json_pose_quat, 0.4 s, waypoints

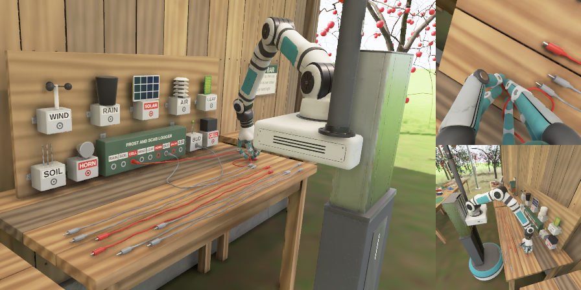R 518 -391 36, -14 -28 -95, 42 85 -31, 26, tips 0 -23 146, 3 -5 149, 1 7 150, -19 27 147, -20 -6 147. Base. Camera -371 1099 514, 58 -78 -25, -79 -61 6
{"arm": {"position": [0.518, -0.391, 0.036], "rotation": [0.037, -0.223, -0.962, 0.152], "gripper": 0.026, "thumb": [0.000, -0.023, 0.146], "index": [0.003, -0.005, 0.149], "middle": [0.001, 0.007, 0.150], "ring": [-0.019, 0.027, 0.147], "little": [-0.020, -0.006, 0.147]}, "base": [0.000, 0.000, 0.000]}

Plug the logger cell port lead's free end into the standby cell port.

{"arm": {"position": [0.520, -0.389, 0.056], "rotation": [0.038, -0.223, -0.962, 0.153], "gripper": 0.006, "thumb": [0.000, -0.018, 0.147], "index": [-0.001, 0.000, 0.148], "middle": [0.000, -0.001, 0.148], "ring": [-0.015, 0.022, 0.147], "little": [-0.014, -0.005, 0.147]}}
